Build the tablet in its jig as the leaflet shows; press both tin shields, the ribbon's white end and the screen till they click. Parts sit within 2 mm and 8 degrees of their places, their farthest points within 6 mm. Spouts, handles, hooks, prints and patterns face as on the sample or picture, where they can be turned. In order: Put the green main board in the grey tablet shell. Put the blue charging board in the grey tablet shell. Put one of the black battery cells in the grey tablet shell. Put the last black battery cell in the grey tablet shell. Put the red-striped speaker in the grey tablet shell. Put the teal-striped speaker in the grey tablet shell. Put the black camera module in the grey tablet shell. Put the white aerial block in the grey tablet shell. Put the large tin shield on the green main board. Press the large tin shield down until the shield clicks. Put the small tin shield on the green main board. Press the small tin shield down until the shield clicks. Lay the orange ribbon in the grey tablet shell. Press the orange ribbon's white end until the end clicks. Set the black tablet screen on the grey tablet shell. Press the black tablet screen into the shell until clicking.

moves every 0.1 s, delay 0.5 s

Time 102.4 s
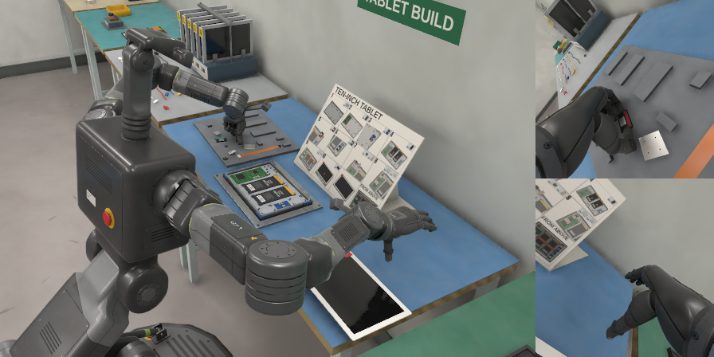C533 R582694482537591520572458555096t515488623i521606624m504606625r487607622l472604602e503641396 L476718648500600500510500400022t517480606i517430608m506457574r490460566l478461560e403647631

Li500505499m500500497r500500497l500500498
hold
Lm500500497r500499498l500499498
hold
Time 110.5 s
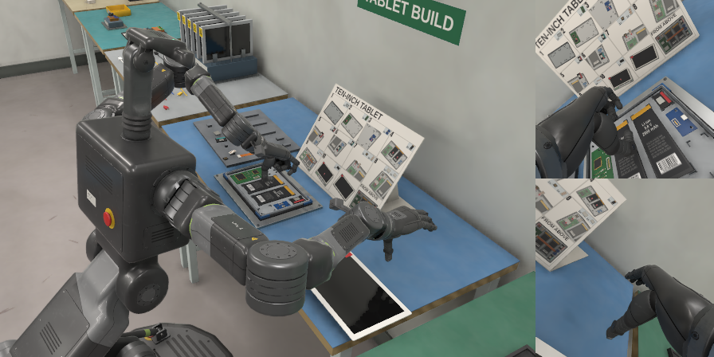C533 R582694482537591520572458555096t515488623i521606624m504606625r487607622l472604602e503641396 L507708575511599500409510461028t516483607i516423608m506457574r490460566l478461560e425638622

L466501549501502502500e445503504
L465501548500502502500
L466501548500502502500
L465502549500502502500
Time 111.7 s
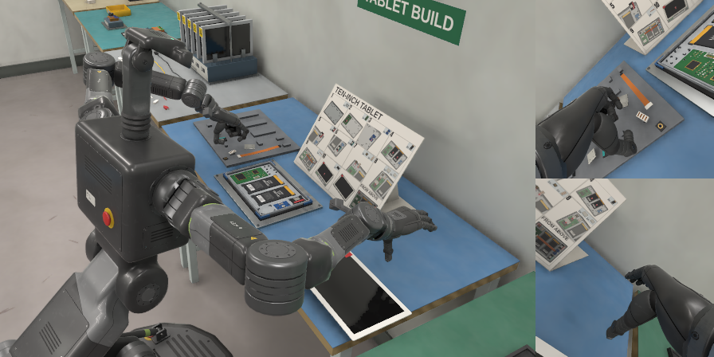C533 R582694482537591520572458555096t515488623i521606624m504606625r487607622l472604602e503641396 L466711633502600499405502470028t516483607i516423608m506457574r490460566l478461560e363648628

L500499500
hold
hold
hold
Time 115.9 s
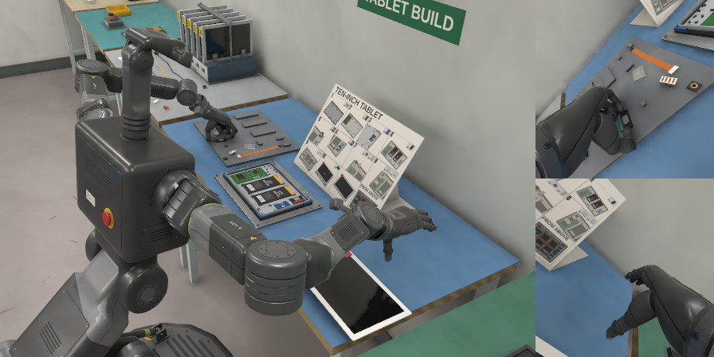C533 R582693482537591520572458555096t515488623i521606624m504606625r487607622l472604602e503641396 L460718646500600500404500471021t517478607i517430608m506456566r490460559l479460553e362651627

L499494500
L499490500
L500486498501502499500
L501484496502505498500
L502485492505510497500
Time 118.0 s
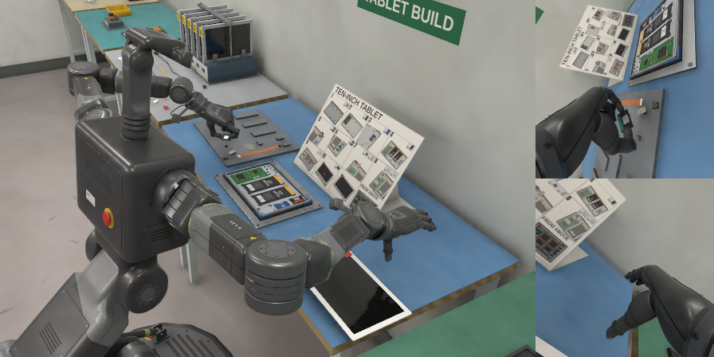C533 R582693482537591520572458555096t515488623i521606624m504606625r487607622l472604602e503641396 L468704624528592527412514545021t517478607i517430608m506455564r490459558l479459553e357651626

L511499471505519502500
L511499470505519502500e527489506
L511499469504519502500
L511499469504519502500
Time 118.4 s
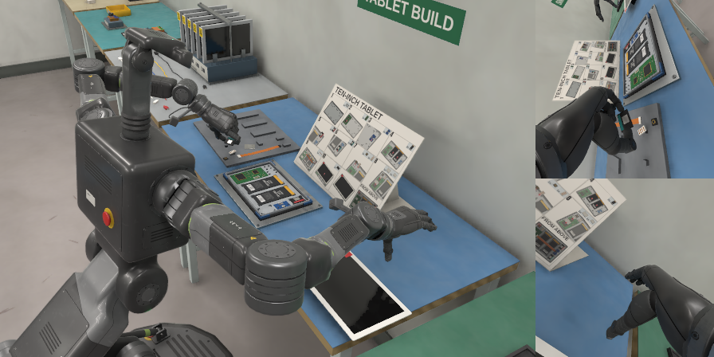C533 R582693482537591520572458555096t515488623i521606624m504606625r487607622l472604602e503641396 L472702613537589528427509568021t517478607i517430608m506455564r490459558l479459553e363650628

L511501469504519503500
L511500469504519502500
L511499469504519502500
L510499469504519502500e536493500
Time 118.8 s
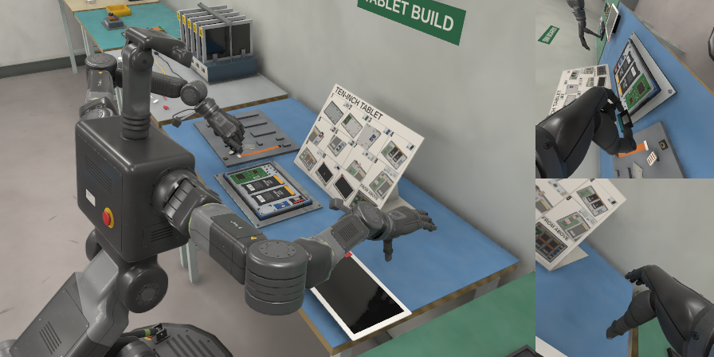C533 R582693482537591520572458555096t515488623i521606624m504606625r487607622l472604602e503640396 L477702600541588524447502585021t517478607i517430608m506455564r490459558l479459553e373646630

L511499470505519502500e536491499
L510500471505519502500e537494497
L511500471504519502500e539497495
L510501471503519503500
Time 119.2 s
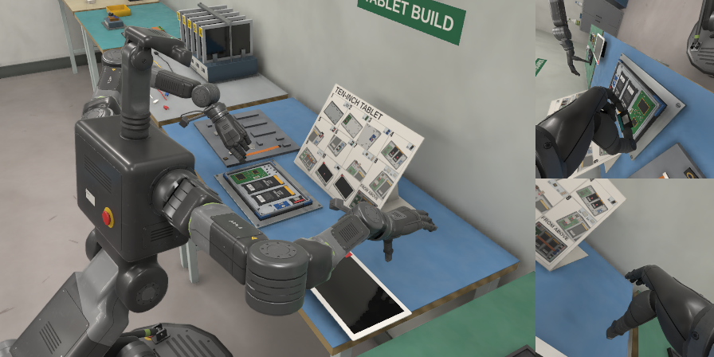C533 R582694482537591520572458555096t515488623i521606624m504606625r487607622l472604602e503640396 L482702587543588518472495596021t517478607i517430608m506455564r490459558l479459553e386645631

L510501472503519505500
L510503473503519506500
L510503474503518506500
L509504476503518507500e543499483
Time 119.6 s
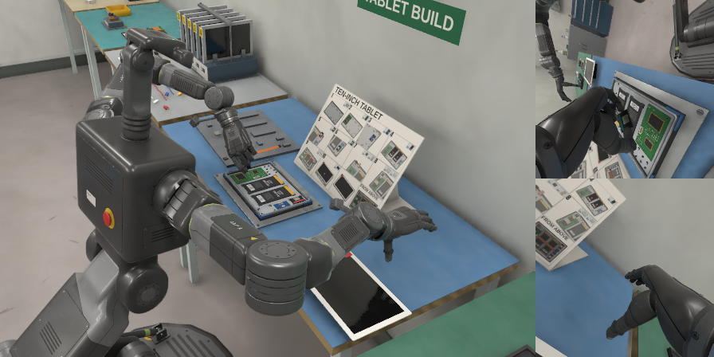C533 R582694482537591520572458555096t515488623i521606624m504606625r487607622l472604602e503640396 L486703575544589512498488599021t517478607i517430608m506455564r490459558l479459553e401642630

L509504477503518508500
L509505478502518509500
L508505479502517509500
L508505481502516510500
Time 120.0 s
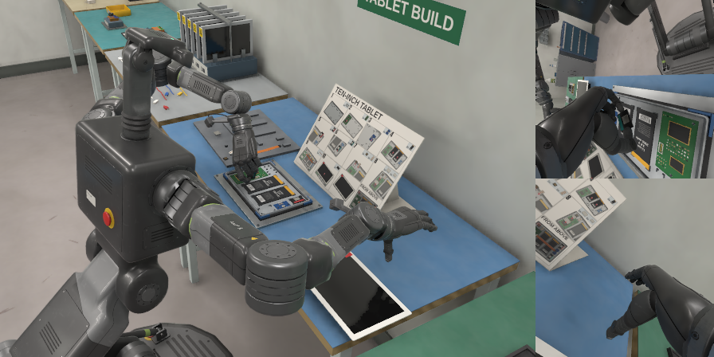C533 R582694482537591520572458555096t515488623i521606624m504606625r487607622l472604602e503641396 L491704563540592504525485596021t517478607i517430608m506455564r490459558l479459553e418643626

L508505482502517510500
L507506483501517511500e535506471
L506507484501517511500
L506507485500516510500
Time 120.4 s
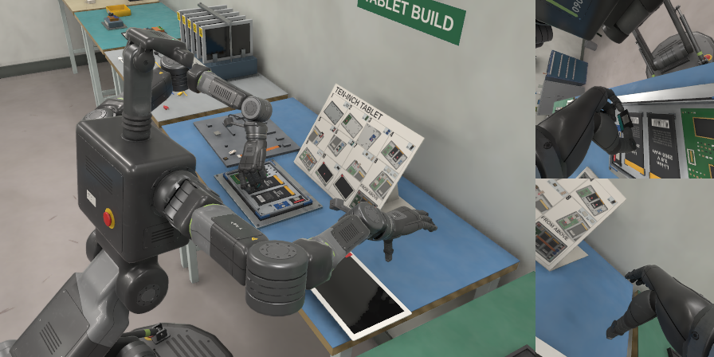C533 R582694482537591520572458555096t515488623i521606624m504606625r487607622l472604602e503641396 L494706554528596499550486586021t517478607i517430608m506455564r490459558l479459553e435644618

L506507486500515510500
L504504492500510506500
L500501497
L498499500500500500500
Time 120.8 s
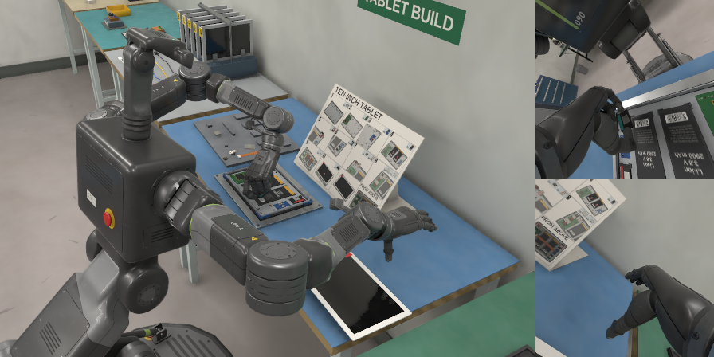C533 R582694482537591520572458555096t515488623i521606624m504606625r487607622l472604602e503640396 L497709547513599496570494571021t517478607i517430608m506455564r490459558l479459553e449647607

hold
hold
hold
L502502497499506504500
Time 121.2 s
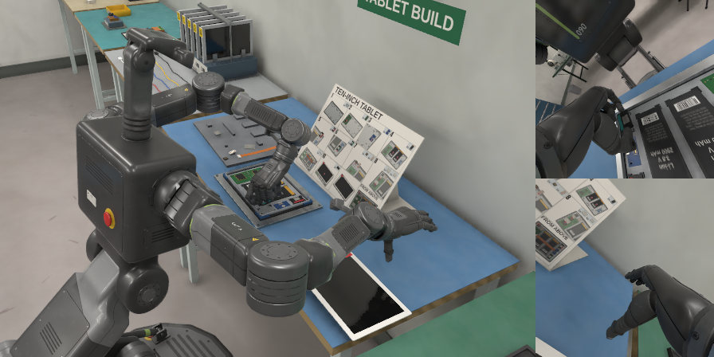C533 R582694482537591520572458555096t515488623i521606624m504606625r487607622l472604602e503641396 L499711543503600494580501560021t517478607i517430608m506455564r490459558l479459553e456651599

L503505494499511508500e517520476
L503508492499512509500e517525474
L502508494499509506500e513521479
L500505497499505503500e507513488
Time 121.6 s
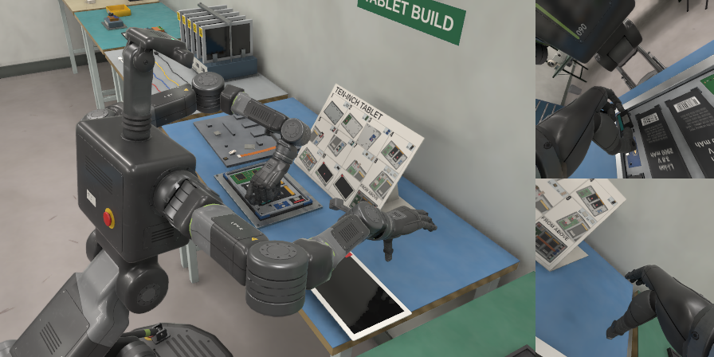C533 R582694482537591520572458555096t515488623i521606624m504606625r487607622l472604602e503641396 L499711543503600494580501560021t517478607i517430608m506455564r490459558l479459553e456651599

L499502499e503509495
L498501501
L498500502501500500500
L500499502504500501500
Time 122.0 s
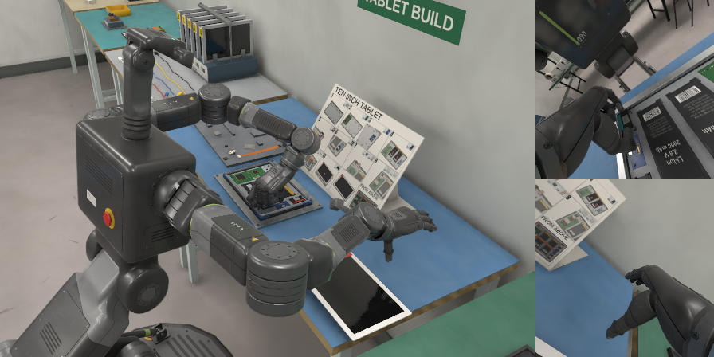C533 R583694482537591520572458555096t515488623i521606624m504606625r487607622l472604602e503641396 L500714541491599493587511549021t517478607i517430608m506455564r490459558l479459553e462659590

L502499501506500503500
L501500501505500503500
hold
L499499501
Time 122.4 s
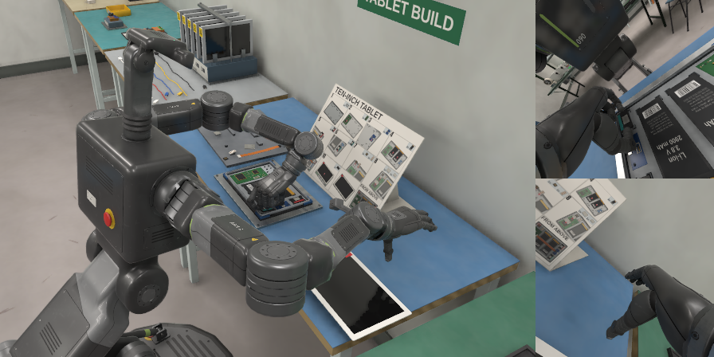C533 R582694482537591520572458555096t515488623i521606624m504606625r487607622l472604602e503641396 L500715541490599493587512547021t517478607i517430608m506455564r490459558l479459553e462661590

hold
hold
Lt500499499i500503499l500500499
Lt499500500i500501500l500500501
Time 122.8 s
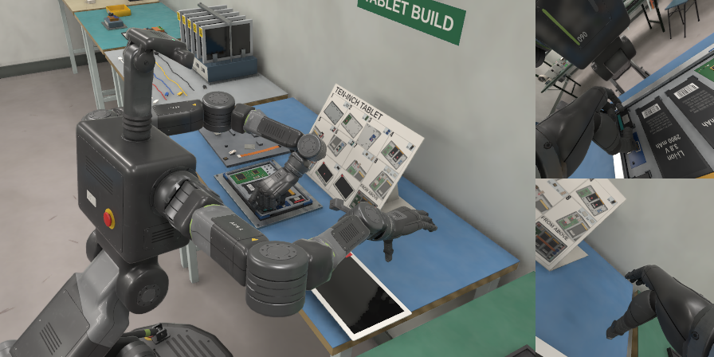C533 R582694482537591520572458555096t515488623i521606624m504606625r487607622l472604602e503641396 L500715541487599499587512548021t517478607i517430608m506455564r490459558l479459553e464661587

Lt500501500i500499500l500500501
L499499500t500502500i500498500l501500500
Lt500503500i500497500
Lt500502500i500497500m500501502r500500502l500500501
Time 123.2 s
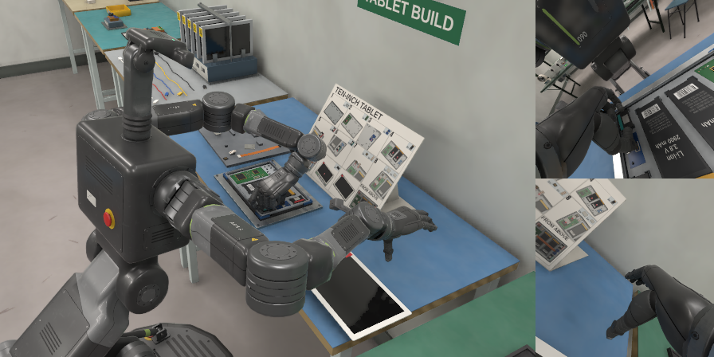C533 R582694482537591520572458555096t515488623i521606624m504606625r487607622l472604602e503641396 L500715541487599499587512548021t517478607i517429608m506455564r490459558l479459553e464660586

Li500498499m500501505l501502503
Lm500500506r500501506
Lm500500506l501502503
Lm500500505r500500504l500500502
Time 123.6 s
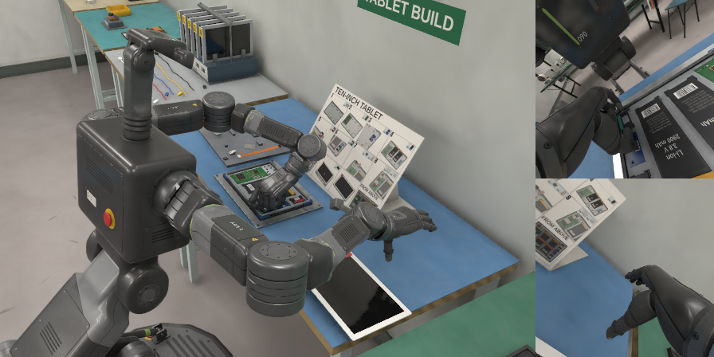C533 R582694482537591520572458555096t515488623i521606624m504606625r487607622l472604602e503641396 L500715541487599499587512548023t517480606i517428608m506455564r490459558l479459553e464660586

Lr500500502l500500502
Lm500500502r500500502
Lr500500502l501500502
hold
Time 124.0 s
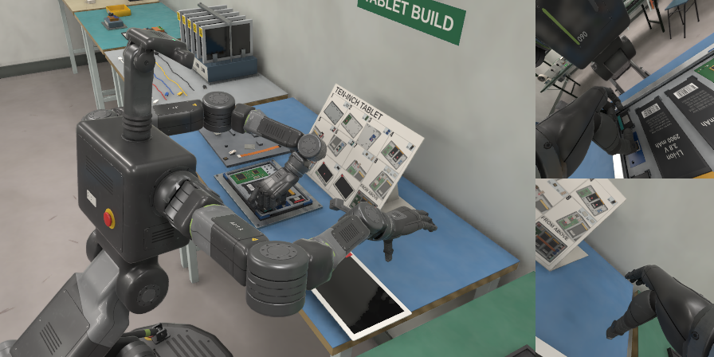C533 R582694482537591520572458555096t515488623i521606624m504606625r487607622l472604602e503641396 L500715541487599499587512548025t517481606i517426607m506456570r490460563l479461556e464660586

Ll500500501
hold
L498499501
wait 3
L498494500
L498488500
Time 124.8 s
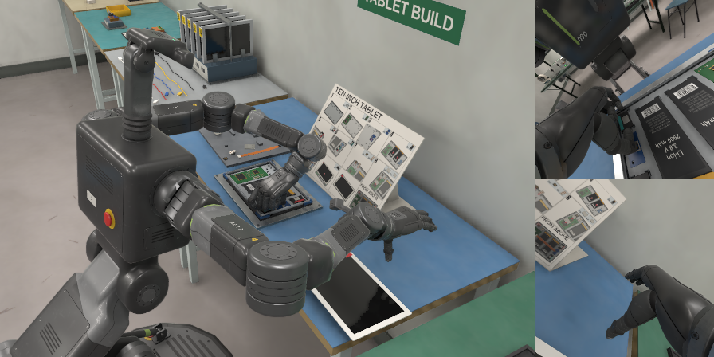C533 R582694482537591520572458555096t515488623i521606624m504606625r487607622l472604602e503641396 L500715541487599499587512548025t517481606i517426607m506456574r490460566l478462559e464660587

L499484500
L499484500
L499489500
L498494500
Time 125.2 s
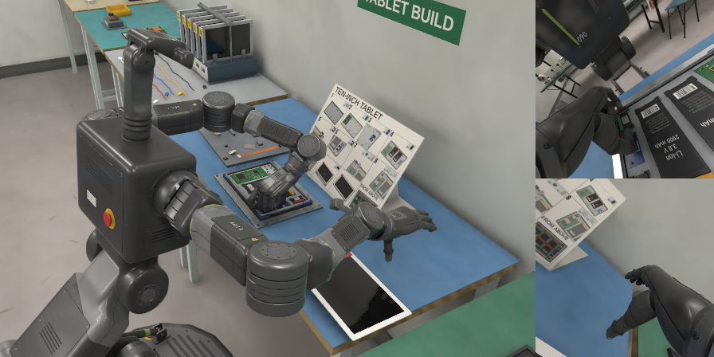C533 R582694482537591520572458555096t515488623i521606624m504606625r487607622l472604602e503641396 L500715541487599499587512548025t517481606i517426607m506456574r490460566l478462559e464660587

hold
hold
hold
L501498500501500498500t498506503i498494503
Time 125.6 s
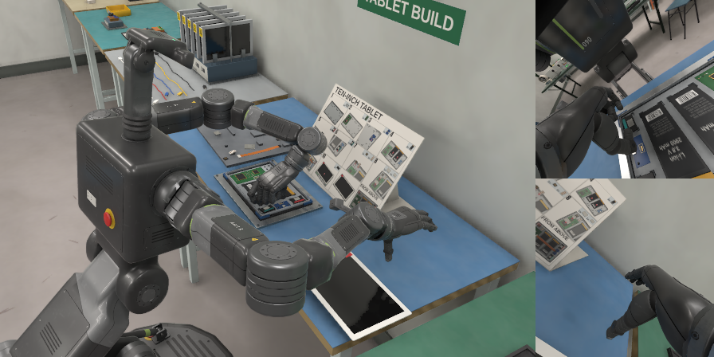C533 R582694482537591520572458555096t515488623i521606624m504606625r487607622l472604602e503641396 L500710541487599499587512548025t517481606i517426607m506456574r490460566l478462559e464658587

L504497499502500495500t498511510i498489511
L508495498504501490500t499513515i499486517e500487498
L512493497505501485500t501510514e499482499
L514492496506500483500t500506508e498481500
L514492496506500484500t501501503i500500502e499485499
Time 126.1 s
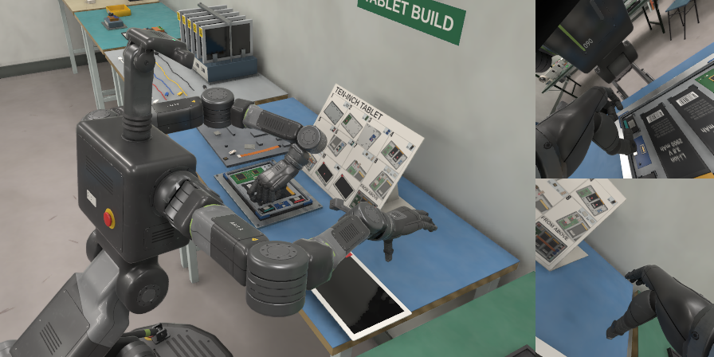C533 R582694482537591520572458555096t515488623i521606624m504606625r487607622l472604602e503641396 L500709541488599499587511548027t517482607i517425608m506456574r490460566l478462559e464657587

L510494498504500488500t501501501e500489499
L506496499502500492500
L502501500501500496500t499501500
L500505500t498500500e501507499
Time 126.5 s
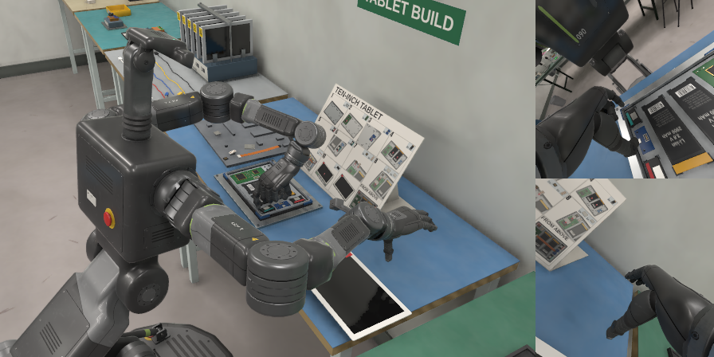C533 R582694482537591520572458555096t515488623i521606624m504606625r487607622l472604602e503640396 L506707540505600505588493547048t516496624i515410625m506456574r490460566l478462559e463651587

L499506500e502512499
L499504500e501511500
L498501501e501506500
L497500502e500503501
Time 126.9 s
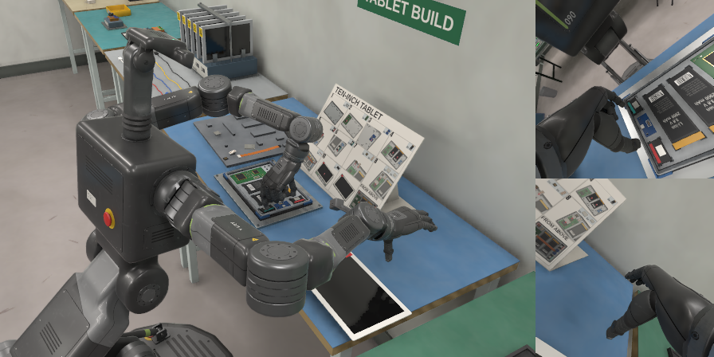C533 R582694482537591520572458555096t515488623i521606624m504606625r487607622l472604602e503641396 L510706540518598510586480547049t517497625i515410626m506456574r490460566l478462559e463648588

L497499503
L497500503
L497500504
L496500504
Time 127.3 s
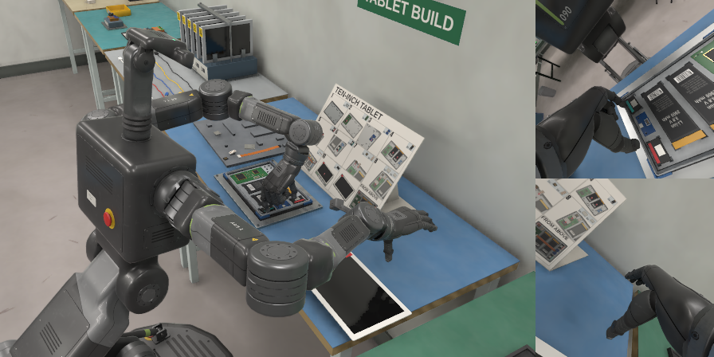C533 R582694482537591520572458555096t515488623i521606624m504606625r487607622l472604602e503641396 L510708540518598510586480546049t515497625i515410626m506456574r490460566l478462559e463652588

L497499504
hold
L499495500
L499491498
